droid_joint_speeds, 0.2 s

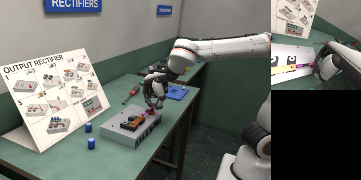R joints -35 -13 111 -62 86 55, 485 155 73, 1 0 -100, 81 -59 0, 0, tips 23 54 154, 26 79 158, 9 64 89, -14 60 80, -31 59 72. Torso joints 256. Base. Camera 155 951 476, 43 -83 -36, -87 -48 6

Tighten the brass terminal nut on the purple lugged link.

[0.14, -0.20, 0.17, 0.33, -0.52, -0.47, 1.00, -0.004, -0.023, 0.007, -0.005, 0.026, 0.010, 0.000, 0.000, 0.000, 0.000, 0.000, 0.000, 0.000, 0.000, 0.000, 0.000, 0.000, 0.000, 0.00]
